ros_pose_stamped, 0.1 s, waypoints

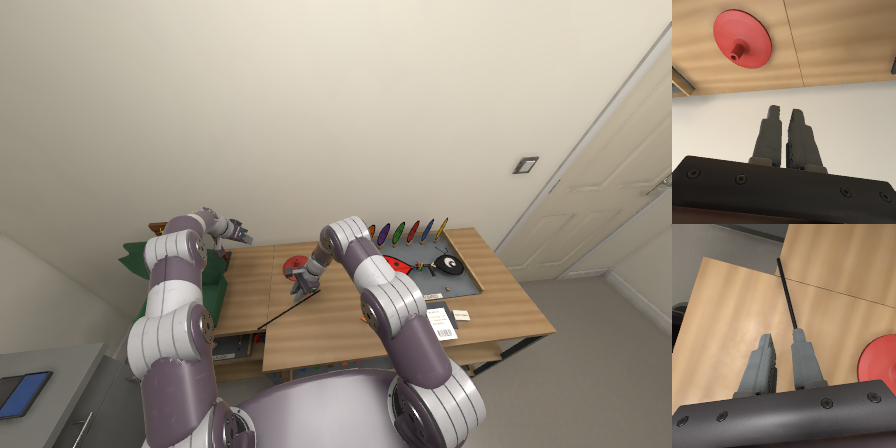R 474 65 144, -10 51 -85, 93 36 11, 21. L 679 235 264, 37 -31 -88, 48 87 -11, 12. Base. Camera 26 -13 933, 71 -12 -69, -17 -99 0
right_pose: {position: {x: 0.4739, y: 0.0650, z: 0.1436}, orientation: {x: -0.530, y: -0.804, z: -0.195, w: 0.188}}
right_gripper: {position: 0.0210}
left_pose: {position: {x: 0.6791, y: 0.2354, z: 0.2640}, orientation: {x: 0.231, y: 0.941, z: -0.110, w: 0.222}}
left_gripper: {position: 0.0119}
base: {forward: 0.0000, left: 0.0000, turn_left: 0.000}

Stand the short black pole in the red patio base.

right_pose: {position: {x: 0.4706, y: 0.0916, z: 0.1331}, orientation: {x: -0.529, y: -0.807, z: -0.182, w: 0.190}}
left_pose: {position: {x: 0.6789, y: 0.2349, z: 0.2641}, orientation: {x: 0.230, y: 0.941, z: -0.110, w: 0.220}}
base: {forward: 0.0000, left: 0.0006, turn_left: 0.000}
